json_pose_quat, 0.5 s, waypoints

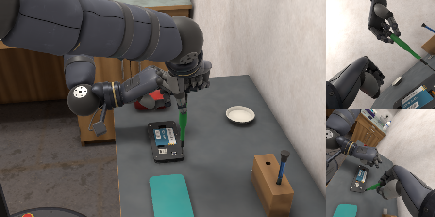R 497 -157 1023, 7 3 -100, 7 100 4, 1, tips 14 38 124, 15 62 125, 7 45 62, -10 43 56, -21 40 52. L 490 -36 961, 83 26 -49, -51 2 -86, 0, tips 21 -44 81, 17 -48 124, 6 -44 74, -10 -40 66, -23 -38 60. Base. Camera 509 -868 1489, -6 83 -56, 100 7 -1
{"right": {"position": [0.497, -0.157, 1.023], "rotation": [0.032, 0.038, 0.999, 0.018], "gripper": 0.001, "thumb": [0.014, 0.038, 0.124], "index": [0.015, 0.062, 0.125], "middle": [0.007, 0.045, 0.062], "ring": [-0.010, 0.043, 0.056], "little": [-0.021, 0.040, 0.052]}, "left": {"position": [0.490, -0.036, 0.961], "rotation": [0.429, -0.649, 0.570, -0.264], "gripper": 0.000, "thumb": [0.021, -0.044, 0.081], "index": [0.017, -0.048, 0.124], "middle": [0.006, -0.044, 0.074], "ring": [-0.010, -0.040, 0.066], "little": [-0.023, -0.038, 0.060]}, "base": [0.000, 0.000, 0.000]}

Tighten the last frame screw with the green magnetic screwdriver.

{"right": {"position": [0.501, -0.154, 1.023], "rotation": [0.018, -0.453, 0.891, 0.034], "gripper": 0.000, "thumb": [0.017, 0.056, 0.117], "index": [0.018, 0.043, 0.118], "middle": [0.007, 0.044, 0.063], "ring": [-0.010, 0.041, 0.057], "little": [-0.020, 0.040, 0.053]}, "left": {"position": [0.490, -0.035, 0.961], "thumb": [0.022, -0.045, 0.081], "index": [0.017, -0.048, 0.125], "middle": [0.006, -0.044, 0.075]}}
